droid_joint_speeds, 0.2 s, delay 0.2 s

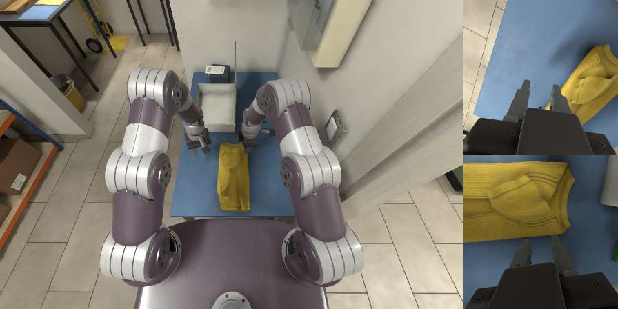R joints -14 59 1 91 4 22 -87, 522 -66 78, 10 5 -99, 99 13 11, 36. L joints -8 50 5 99 0 26 25, 479 134 101, 0 0 -100, 30 -95 0, 36. Torso joints 748. Base. Head 0 58. Camera 13 0 829, 53 0 -85, 0 -100 0

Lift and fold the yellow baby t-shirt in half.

[0.01, 0.10, -0.03, -0.13, 0.02, 0.10, 0.06, 0.65, -0.04, 0.18, -0.06, -0.26, 0.01, 0.15, -0.66, 0.65, 0.000, 0.000, 0.000, 0.00, 0.00, 0.00]
